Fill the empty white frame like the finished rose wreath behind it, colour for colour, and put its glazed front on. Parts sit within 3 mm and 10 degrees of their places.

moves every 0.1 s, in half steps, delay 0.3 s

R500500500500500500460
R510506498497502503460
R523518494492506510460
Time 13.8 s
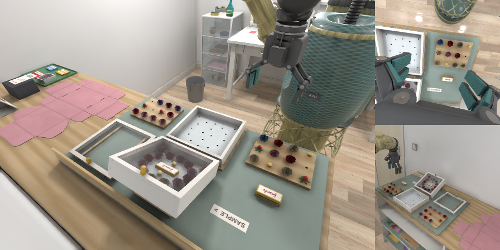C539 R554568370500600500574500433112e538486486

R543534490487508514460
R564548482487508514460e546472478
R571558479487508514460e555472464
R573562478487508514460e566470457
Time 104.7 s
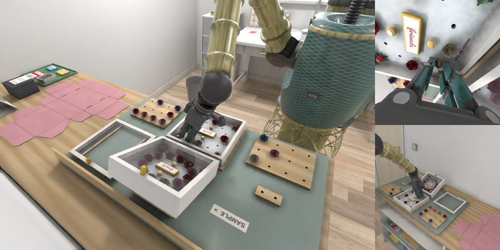C539 R494617383466591523445501416022e543490460

Re495504503
R500500500
hold
R500488502
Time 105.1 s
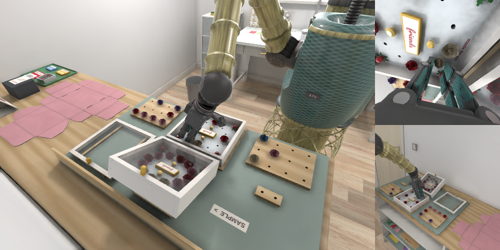C539 R495617383466591523445501416031e543490460

R500470502
R481460515500492500500
R453462534500478500500e479490565
R430474550500470500500e463498583
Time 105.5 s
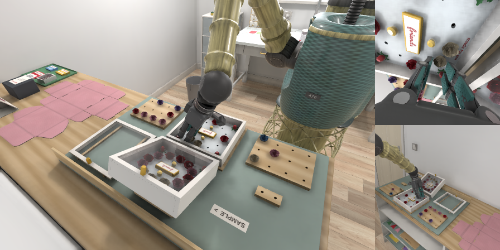C539 R494615383466591523445501416032e543490461

R421488556500468500500e459506584
R423498556500468500504e458512582
R423500556500468502500e459516584
R424500558500468502500e459520586
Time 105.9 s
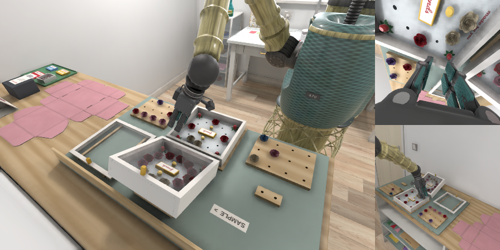C539 R483608391462591517460501408032e539488473

R424500558500468500500e462524588
R421498556500468500500e464528587
R421498554500468502500e464534589
R423500556500468502500e464540589
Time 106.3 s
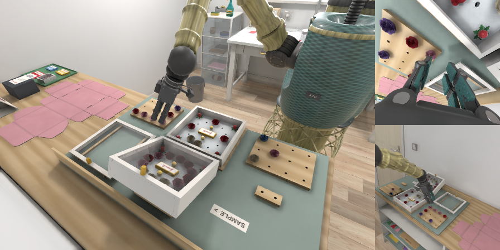C539 R466608404459591507484501401036e530492492

R423498556500468500500e466544589
R425498555500468500500e467548586
R431502554500468500500e470552581
R444506542499474502500e478544561
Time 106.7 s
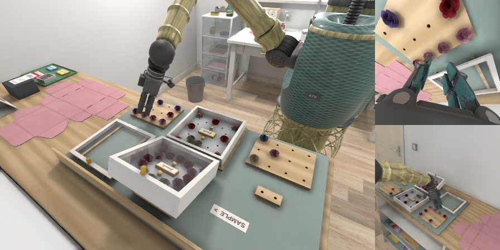C539 R449608416459591497509501400036e522500512

R467512525e487526530
R486512510500498502500e494512508
hold
hold
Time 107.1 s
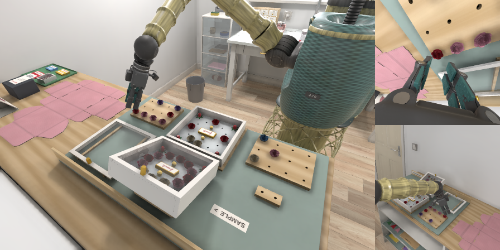C539 R435610427461591487530499404036e515511529

hold
hold
hold
R502498500
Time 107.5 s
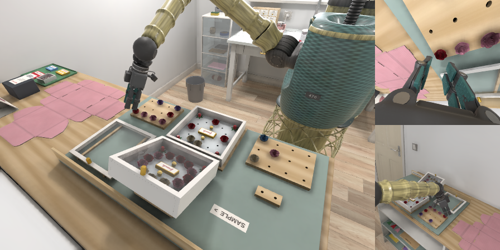C539 R434611428460591488530500404036e514512530

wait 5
R502498500
hold
hold
R502518500
R502534500
R501532498
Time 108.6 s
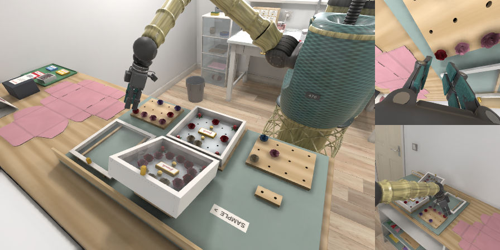C539 R434611428460591488529500404036e514512530

R502520500
R502508500
R500502500
R500500500
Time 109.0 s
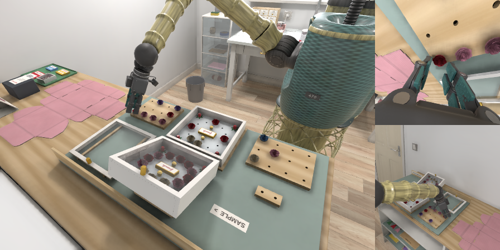C539 R434617427460591488529500404036e513513528

R500500500500500500484
R502498500
hold
hold
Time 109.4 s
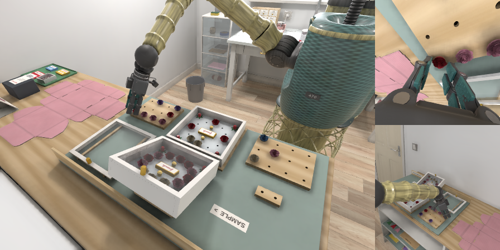C539 R434618428460591488529500404036e513513528

R500494500
R500474500e502500510
R508454498e510492514
R537442491500500500496e521474511
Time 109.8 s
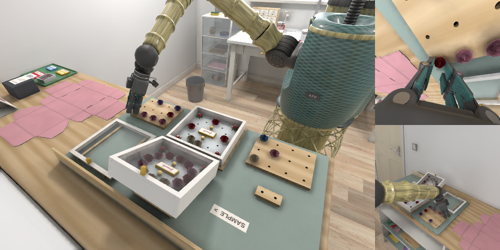C539 R434617428460591488529500404024e513513528

R568444481e531462507
R590462474e534458498
R600486471e533460490
R604498471e531462484
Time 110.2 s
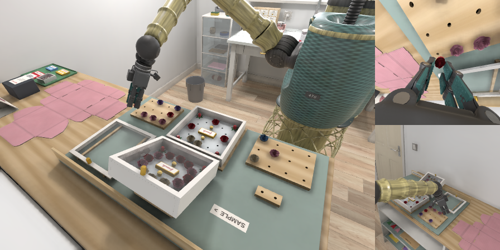C539 R439608426460591487530500404022e516510530

R606500470e530462480
R606498472e532464478
R606498472e531464476
R604502472e530466472
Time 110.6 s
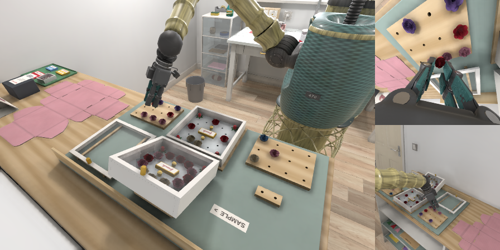C539 R461605420460591488529500404021e523501528

R604502471e531466468
R606502470e532466463
R606504470e533468459
R596518472e527474452
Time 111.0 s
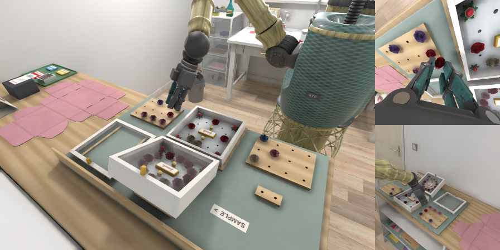C539 R483604414460591488529500404021e531493523

R585532475e520480448
R554538485e509492454
R525534492e499500469
R508522498
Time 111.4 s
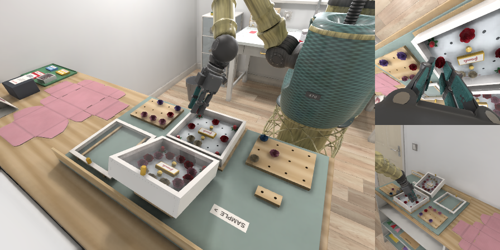C539 R505607408459591488529501404021e538485513

hold
hold
hold
hold
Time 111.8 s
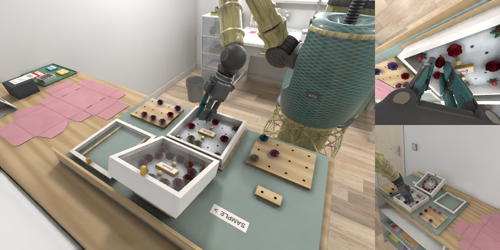C539 R511613406460591488529500404021e539484505

hold
hold
R500504500
R500506500
R500508500
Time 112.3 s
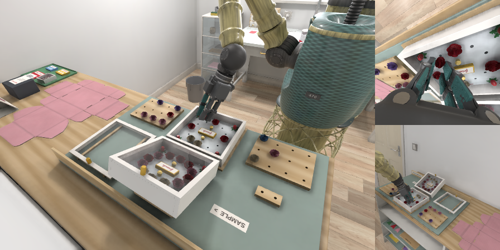C539 R511613406460591488529500404021e539484506

R502510500
R502512500
R500512500
R500508500
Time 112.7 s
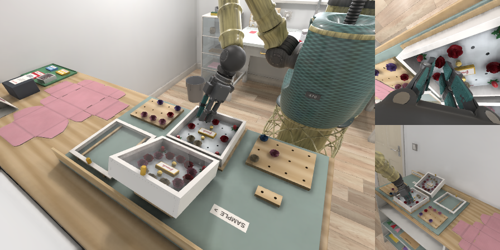C539 R511614406460591488529500404021e539484505

hold
hold
R502500500500500500511
hold
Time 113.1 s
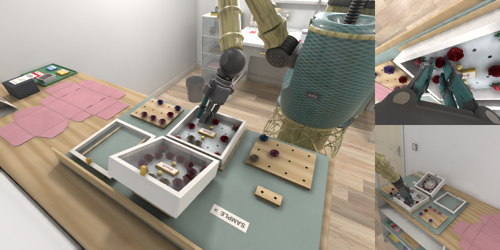C539 R511617406460591488529500404021e539484503

hold
hold
R500496498
R501478498
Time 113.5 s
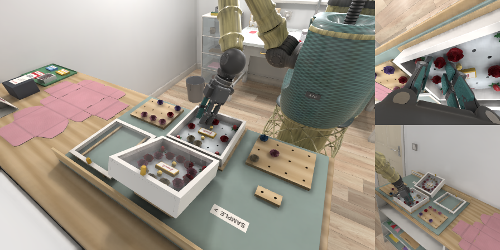C539 R511617406460591488529500404032e539484503

R509458494500498500500e508494525
R535452473500484500500e507496519
R559460448500470500500e506496499
R575478434502464500500e505496476
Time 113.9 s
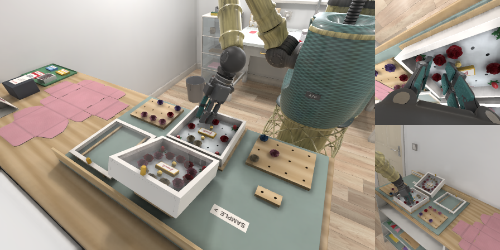C539 R511613406460591488530500404032e539484504

R582494431500464500503e503500460
R582502431500464500500e501502452
R582504431500462498500e498504449
R582504431500462498500e496506450
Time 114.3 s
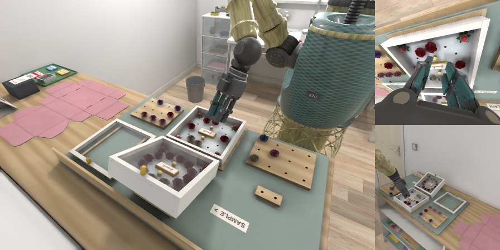C539 R524606394464591480550501413032e541483504

R584504430498464499500e497508447
R584504430498464499500e497510445
R582504433500462500500e495512444
R579504435500462500500e493516444
